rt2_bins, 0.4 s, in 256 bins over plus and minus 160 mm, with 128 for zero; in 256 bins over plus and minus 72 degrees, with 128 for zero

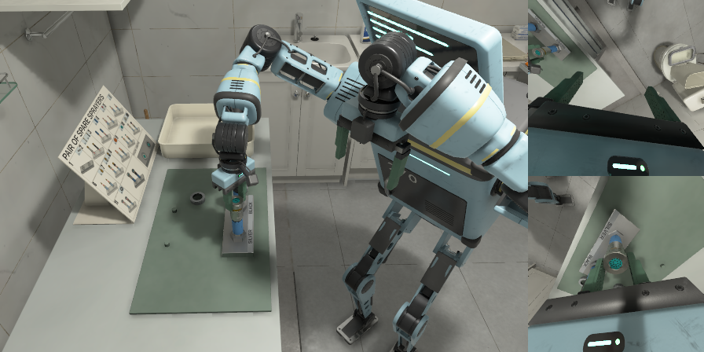R 502 -304 171, 0 -1 -100, 99 13 0, 40. L 431 22 450, 0 0 -100, 0 100 0, 110. Base. Camera 955 336 912, -50 -58 -64, -75 66 0

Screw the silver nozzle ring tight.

0 128 127 127 128 129 211 128 128 128 128 128 128 128 0 128 128 128
